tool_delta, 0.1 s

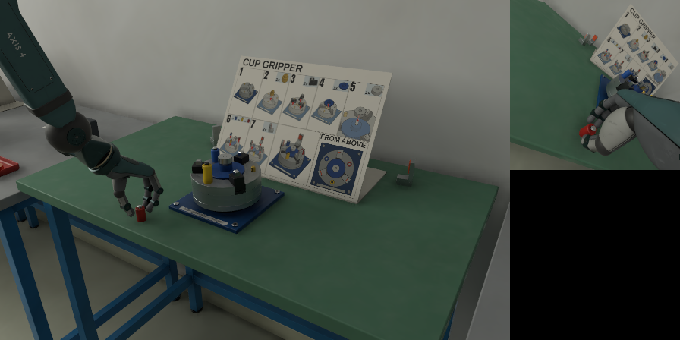R -260 473 813, -1 100 0, 76 0 65, 22, tips 15 27 124, 24 64 126, 6 65 125. Base. Camera 505, -1 43 90, 100 3 0

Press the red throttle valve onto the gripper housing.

R500500501500500500493t500503501i500494500m500495500 B500500500
